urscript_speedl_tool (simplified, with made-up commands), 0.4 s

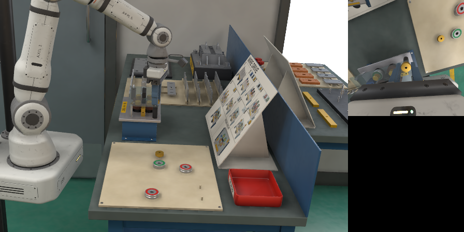R -28 551 1470, 0 100 -1, -20 -1 -98, 26. Base. Camera 685, 2 38 92, 100 -6 0

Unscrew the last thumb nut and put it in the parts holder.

speedl(in_tool([0.001, -0.001, -0.002, 0.01, 0.00, 0.49]), a=5)
rq_move(163)
set_base([0.000, 0.000, 0.000])
